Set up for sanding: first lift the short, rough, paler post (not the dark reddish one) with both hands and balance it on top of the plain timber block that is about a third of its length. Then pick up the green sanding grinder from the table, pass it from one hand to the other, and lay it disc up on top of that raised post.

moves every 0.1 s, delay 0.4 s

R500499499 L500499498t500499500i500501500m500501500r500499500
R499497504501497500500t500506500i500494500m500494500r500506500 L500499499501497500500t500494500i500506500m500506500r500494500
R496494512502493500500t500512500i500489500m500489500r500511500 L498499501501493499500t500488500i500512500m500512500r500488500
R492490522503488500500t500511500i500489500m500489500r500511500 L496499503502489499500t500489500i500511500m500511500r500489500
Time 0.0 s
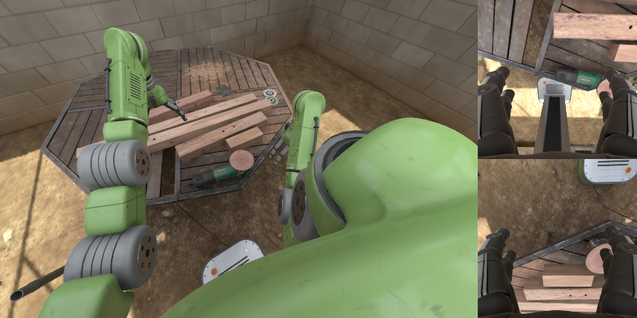C557 R551645352500600500413500450126t518426647i518574647m482574647r482426647e537610281 L427612365500600500587500550126t518574647i518426647m482426647r482574647e438571292

R490486531504484500500t500502501i500497501m500497501r500503501 L496498505503485499500t500498501i500504501m500504501r500496501
R489483536505482500500t500508502i500485503m500485503r500515503 L495498506503482498500t500490502i500516503m500516503r500484503
R489482537506481500500t500499499i500497499m500497499r500503499 L495498506503481498500t500501500i500502500m500502500r500498500
R490483537506481500500t500500498i500500498m500500498r500500498 L496497506503481498500t500500498
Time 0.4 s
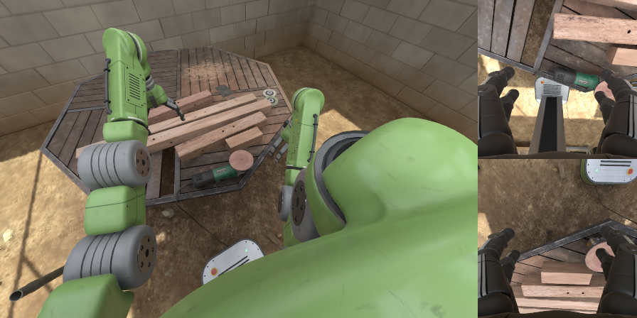C557 R550644356500600502417501444113t518435647i518565647m482565647r482435647e537610284 L427612366501600501583499556113t518565647i518435647m482435647r482565647e437572292

R490483537506481499500t500498499i500503499m500503499r500497499 L496498506503481498500t500502499i500499499m500499499r500501499
R490483537506481499500t500512501i500485501m500485501r500515501 L495498506502481498500t500489501i500516500m500516500r500484500
R489483536506481499500t500502500i500501500m500501500r500499500 L495498505502481497500t500498500i500498499m500498499r500502499
R490483536506482498500i500505499m500505499r500495499e499487528 L496497506503481497500t500502499
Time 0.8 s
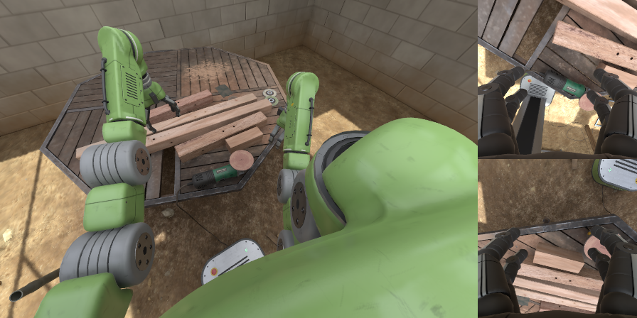C557 R546637372499600508434505425100t518439647i518556648m482556648r482444648e538606295 L425612369502600505566495575100t518560648i518444648m482444648r482556648e436574293

R489482537507481498500e498484526 L496497506503481497500
R489482537507481498500 L496497505503482497500
R490483536507481498500 L496498505502482497500
R490483536507482497500 L495498505502482496500
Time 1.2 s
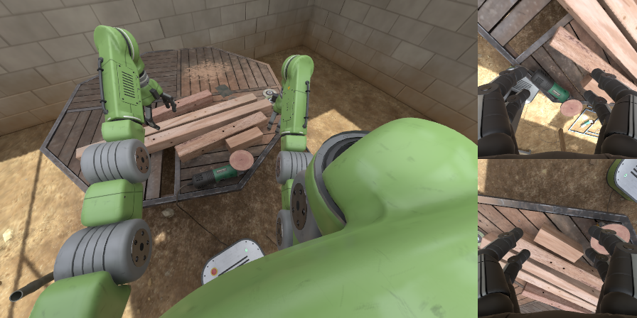C557 R542631388497599514457511410094t518444647i518554648m482554648r482446648e538602308 L423611373504600509543490590093t518556648i518447648m482447648r482553648e434575295

R490483537507482497500 L495498506502481496500
R489483537507482496500 L495498506502481496500
R490483537507481496500 L496497506503482496500
R490483537507481496500 L496498505503482496500
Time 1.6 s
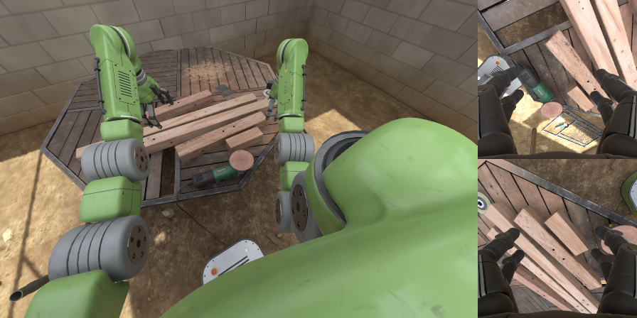C557 R538624404496598521483520403103t518440647i518560647m482560647r482440647e537595319 L422610376505599513517486598103t518560647i518440647m482440647r482560647e433576296

R490483536507482496500 L496497505502482495500
R489483536508482495500 L496497505502482495500
R490483537508482495500 L496498505502482495500
R491484534507484495500 L496498504501483495500
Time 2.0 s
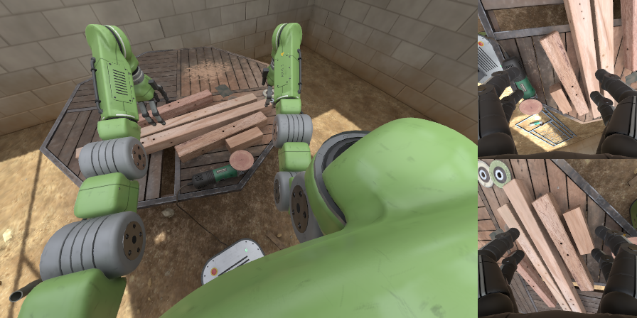C557 R533617420494596527510527404104t518440647i518560647m482560647r482440647e536588330 L420610379507598518489482598103t518560647i518440647m482440647r482560647e432576297

R492485529506486496500 L496498503501485496500
R493489522505489497500 L497498502501488497500
R495491516504491497500 L498499501501491497500
R497495509503494498500 L499498500501495498500
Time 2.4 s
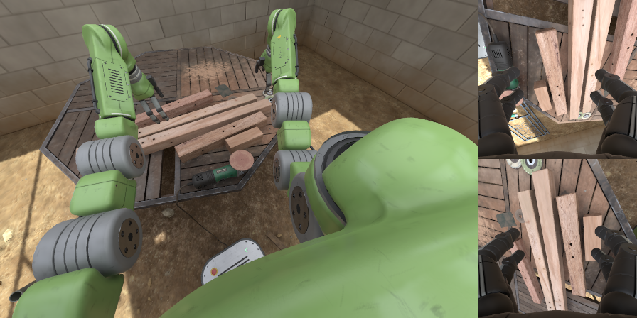C557 R529611436493594533536534413104t518440647i518560647m482560647r482440647e534578340 L419609383508597523463482591103t518560647i518440647m482440647r482560647e430576298

hold
L500499497
hold
hold
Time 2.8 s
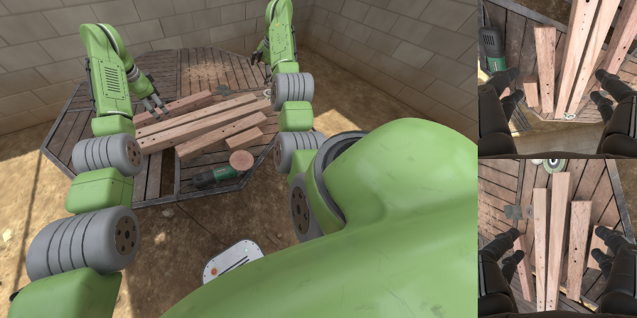C557 R527607445492593537551536421104t518440647i518560647m482560647r482440647e533568346 L418609385509596525448483584103t518560647i518440647m482440647r482560647e429574298

hold
R499499497
R499498496 L499499495
R499498495 L499499494
hold
